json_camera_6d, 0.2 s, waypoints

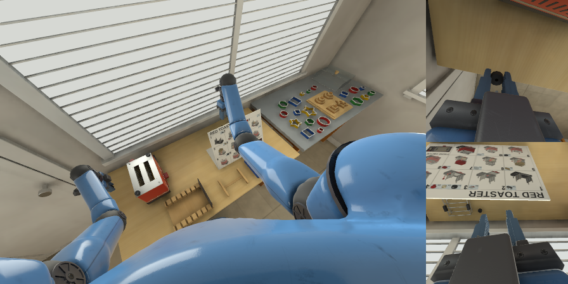R 70 -161 860, 0 56 83, -74 56 -37, 36. L -595 265 828, -1 56 83, 57 68 -45, 25. Base. Camera 952, 0 -56 -83
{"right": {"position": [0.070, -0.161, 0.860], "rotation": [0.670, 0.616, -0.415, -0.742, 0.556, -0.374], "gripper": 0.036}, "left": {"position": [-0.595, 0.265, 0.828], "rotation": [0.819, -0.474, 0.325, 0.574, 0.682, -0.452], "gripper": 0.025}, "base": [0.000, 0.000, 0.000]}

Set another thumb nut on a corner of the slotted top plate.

{"right": {"position": [0.070, -0.161, 0.860], "rotation": [0.670, 0.616, -0.414, -0.742, 0.555, -0.375], "gripper": 0.036}, "left": {"position": [-0.574, 0.222, 0.809], "rotation": [0.756, -0.540, 0.369, 0.654, 0.627, -0.423], "gripper": 0.000}, "base": [0.000, 0.000, 0.000]}
